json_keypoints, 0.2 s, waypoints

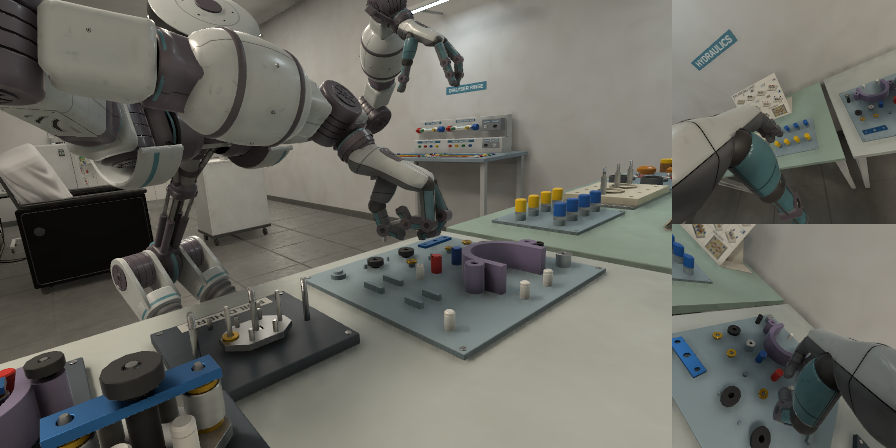R 679 -80 54, 5 0 -100, 100 4 5, 8, tips 24 38 133, 26 79 135, 9 54 93. L 539 380 347, 0 0 -100, -100 0 0, 119, tips 22 14 152, 30 -130 154, 6 -130 154. Camera 941 -677 241, -55 80 -23, 83 55 -7
{"right": {"points": [673.2, -79.7, 174.0, 665.7, -80.3, 53.4, 693.1, -79.2, 54.8], "thumb": [24.2, 38.4, 132.9], "index": [26.2, 78.5, 135.0], "middle": [8.7, 54.2, 92.9]}, "left": {"points": [539.0, 379.4, 467.1, 469.6, 379.7, 347.1, 608.6, 379.8, 347.2], "thumb": [21.5, 13.6, 151.9], "index": [29.9, -129.6, 153.6], "middle": [5.8, -130.1, 154.5]}}

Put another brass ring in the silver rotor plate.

{"right": {"points": [688.3, -21.8, 167.2, 681.7, -22.1, 46.6, 709.0, -19.0, 48.2], "thumb": [24.3, 38.5, 132.9], "index": [26.7, 77.8, 134.9], "middle": [8.7, 54.5, 92.4]}, "left": {"points": [538.8, 379.8, 467.1, 469.5, 379.9, 347.0, 608.5, 380.0, 347.2]}}
